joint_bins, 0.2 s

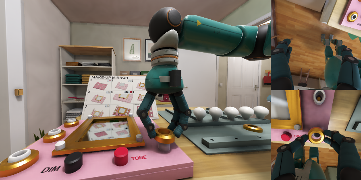R joints 98 71 -63 134 -83 91 0, 360 -164 75, 0 0 -100, -7 -100 0, 41, tips 0 -29 145, 12 28 146, -12 29 146. L joints 28 120 22 127 -52 91 -40, 320 301 218, 0 0 -100, 0 -100 0, 126, tips 0 75 145, 12 -74 147, -12 -74 147. Torso joints 414. Base. Head -20 2. Camera 185 -31 175, 94 -34 -3, -34 -94 0

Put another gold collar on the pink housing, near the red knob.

127 129 128 128 127 128 127 52 128 128 128 128 128 128 128 128 128 128 128 128 128 128 128 128 255 128 128 128 128 128 128 128 128 128 128 128 128 128 128 128
